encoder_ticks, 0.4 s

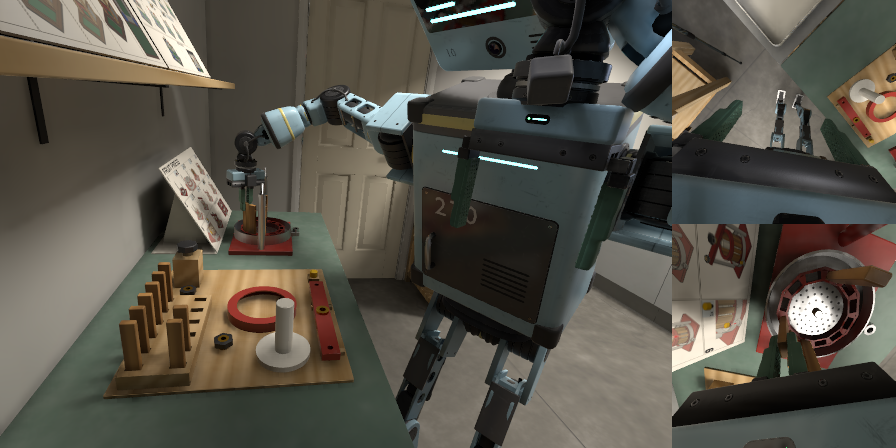R joints 67 114 -83 87 -72 62 65, 182 -731 131, 1 0 -100, -100 10 -1, 11. L joints 116 36 -68 108 108 -114 78, 402 159 384, 0 0 -100, 0 -100 0, 110. Torso joints 480. Base. Camera 760 266 494, -67 -66 -34, -72 69 8
2815,3341,1109,3039,1234,2759,2793,11,3368,2454,1280,3277,3272,753,2931,110,480,0,0,2048

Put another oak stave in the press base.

2811,3337,1109,3037,1230,2757,2797,30,3369,2453,1279,3276,3271,753,2931,110,479,0,0,2048
